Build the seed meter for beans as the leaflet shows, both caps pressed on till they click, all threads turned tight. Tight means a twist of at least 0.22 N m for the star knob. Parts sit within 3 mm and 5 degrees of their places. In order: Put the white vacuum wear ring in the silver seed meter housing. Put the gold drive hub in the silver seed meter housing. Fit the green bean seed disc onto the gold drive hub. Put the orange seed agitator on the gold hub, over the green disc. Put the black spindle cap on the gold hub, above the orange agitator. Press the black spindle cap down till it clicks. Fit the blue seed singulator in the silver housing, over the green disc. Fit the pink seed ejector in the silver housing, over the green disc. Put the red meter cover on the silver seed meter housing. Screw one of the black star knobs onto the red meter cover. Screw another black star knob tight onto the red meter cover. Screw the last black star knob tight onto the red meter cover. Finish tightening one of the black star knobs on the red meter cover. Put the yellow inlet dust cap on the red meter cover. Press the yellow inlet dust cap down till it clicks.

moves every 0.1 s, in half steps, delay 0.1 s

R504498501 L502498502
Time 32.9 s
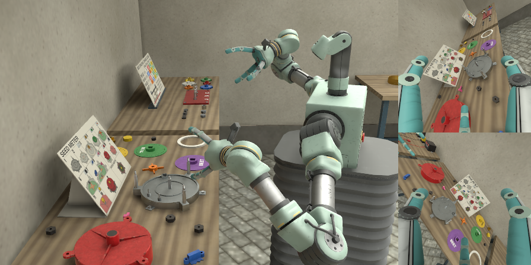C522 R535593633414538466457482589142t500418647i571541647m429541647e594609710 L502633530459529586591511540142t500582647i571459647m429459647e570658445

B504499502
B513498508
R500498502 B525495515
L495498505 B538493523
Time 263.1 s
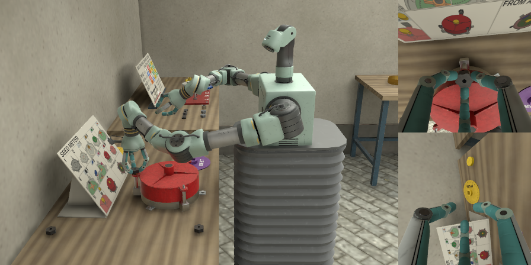C522 R448657710422558525532571437038t500473647i523514646m477513646e535627752 L430687613500600500464500593030t500523646i521488646m481489646e482644568

Lt500505500i504498500m496497500
hold
Lm497499501
L504496498500492500500
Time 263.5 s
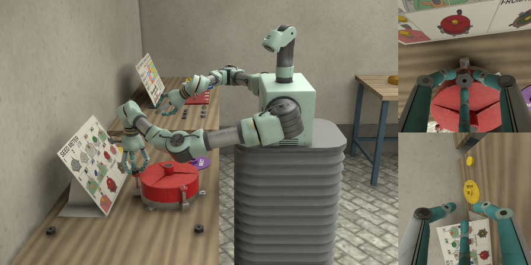C522 R448657710422558525532571437038t500473647i523514646m477513646e535627752 L430687613500600500465500594039t500528646i524486646m477486646e482644568

L504496498500458500500
L504496498500416500500
L504496498502380501500
L504496498502362501500
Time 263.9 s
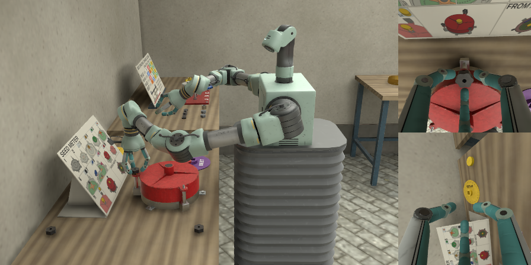C522 R448657710422558525532571437038t500473647i523514646m477513646e535627752 L430687613500600499445501584041t500529646i525486646m475486647e482643567

L504496498502356501500
L504498498500354500500
L504496498500352500500
L502496497500352500500
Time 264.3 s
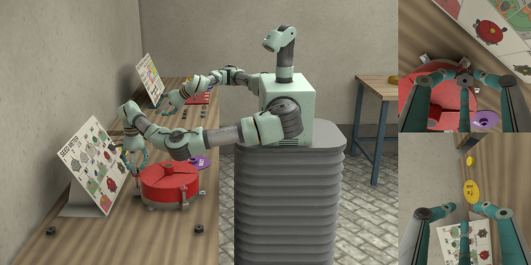C522 R448657710422558525532571437038t500473647i523514646m477513646e535627752 L430686613500600500403500525041t500529646i525486646m475486647e481640565

L502496497499352502500
L502498497501352503500
L504498498502352501500
L504498498502352501500
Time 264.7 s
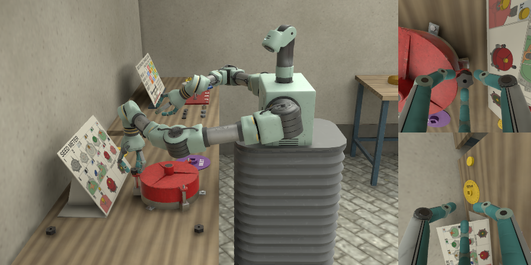C522 R448657710422558525532571437038t500473647i523514646m477513646e535627752 L430686613500600499413499451041t500529646i525486646m475486647e480637564

L504496498502352501500
L504496498500352500500
L504496498500352500500
L502496497500352500500
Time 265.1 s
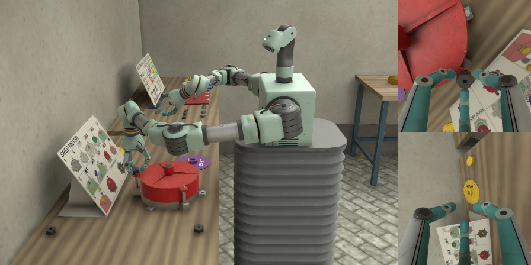C522 R448657710422558525532571437038t500473647i523514646m477513646e535627752 L430687613500600500471499404041t500529646i525486646m475486647e480633563

L504496498502352501500
L504498498502352501500
L504496498502352501500
L504498498500354500500
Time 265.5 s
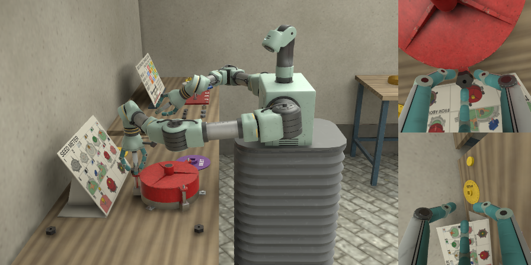C522 R448657710422558525532571437038t500473647i523514646m477513646e535627752 L430687613500600500545500411041t500529646i525486646m475486647e479630562

L502496497500354500500
L504496498500360500500t500496500i497502500m504502500
L504496498502394501500i496502500m505503500
L504496498502434501500t500496500
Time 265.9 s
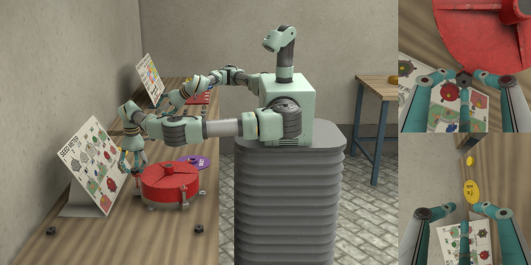C522 R448657710422558525532571437038t500473647i523514646m477513646e535627752 L430686613500600499593500465038t500527646i523487646m477487647e479626562

Lt500496500i496502500m505503500
Lt500496500i496502500
Lt500498499i496502499m505503498
Lt500490495i485509492m516509491
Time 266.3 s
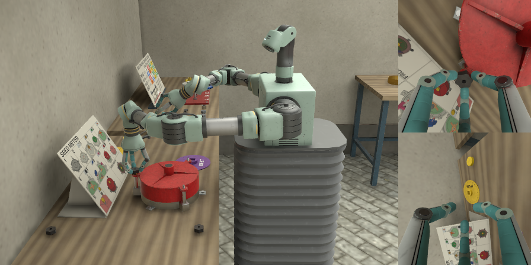C522 R448657710422558525532571437038t500473647i523514646m477513646e535627752 L430686613500600500599500484030t500522646i521488647m480489648e479625561

Lt500484492i478513487m524514486
Lt500482491i475514484m526515483
L504496498500508500500
L504496498500546500500
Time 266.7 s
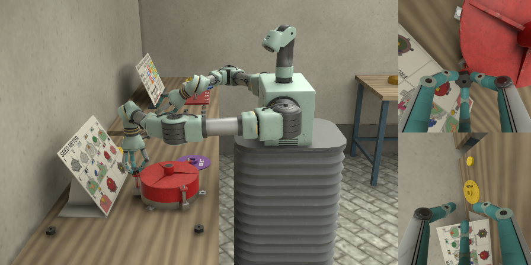C522 R448657710422558525532571437038t500473647i523514646m477513646e535627752 L430687613500600500599500484026t500520645i519490646m482490646e479625561

L504496498500592500500
L504496498500630500500i475514485
L504496498500650500500
L504496498500658500500t500481490i474515483m528515482
